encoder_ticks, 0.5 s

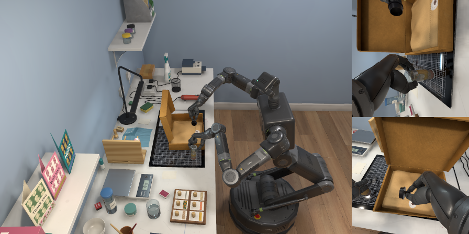R joints 106 49 -86 111 75 -66 89, 540 -111 153, -7 49 -87, 97 -18 -18, 0, tips 16 40 124, 17 51 126, 6 45 64, -10 43 57, -21 42 52. L joints 69 28 -57 121 23 -96 10, 536 101 96, 42 43 -80, -73 68 -2, 31, tips 16 -23 124, 25 -69 125, 7 -69 125, -10 -43 56, -22 -42 51. Torso joints 169. Base. Camera 494 1442 1436, 8 -78 -63, -100 -7 -5
3255,2607,1067,3313,2899,1298,3055,0,16,40,124,17,51,126,6,45,64,-10,43,57,-21,42,52,2829,2371,1394,3424,2312,958,2163,31,16,-23,124,25,-69,125,7,-69,125,-10,-43,56,-22,-42,51,169,0,0,2048

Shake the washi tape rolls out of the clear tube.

3258,2607,1068,3314,2900,1295,3056,0,18,48,121,18,47,124,6,45,64,-10,43,57,-21,42,52,2932,2345,1450,3417,2415,873,2147,16,20,-61,109,22,-50,119,6,-50,118,-11,-43,56,-22,-42,51,168,0,0,2048
